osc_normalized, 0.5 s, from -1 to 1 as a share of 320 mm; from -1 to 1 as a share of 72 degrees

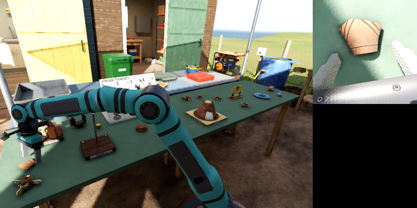R 751 542 30, -6 16 -98, 95 30 0, 88. Base. Camera -80 592 599, 63 -66 -41, -71 -70 3

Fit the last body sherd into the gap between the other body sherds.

[0.000, 0.001, -0.018, 0.002, -0.002, 0.000, -0.60, 0.000, 0.000, 0.000]
